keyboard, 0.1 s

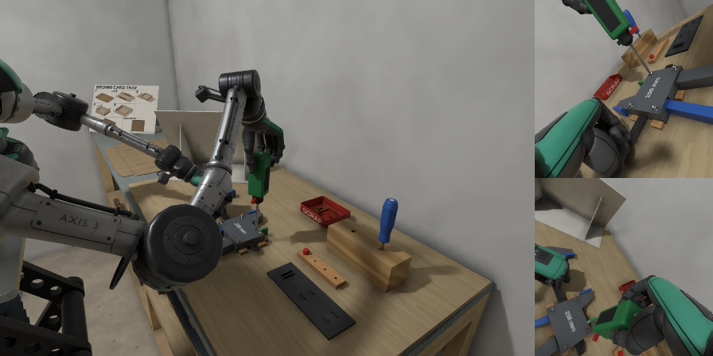R -23 269 699, -2 100 -1, 43 2 90, 36, tips 15 20 124, 21 71 125, 4 71 126, -12 71 122, -27 66 109. L -135 466 818, 28 96 -2, -95 28 10, 0, tips 21 -44 81, 17 -51 126, 6 -43 74, -10 -40 66, -22 -38 59. Base. Camera 508, 0 40 92, 100 0 0

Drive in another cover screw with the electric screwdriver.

R> q1 x15 L> index 1 1 -1
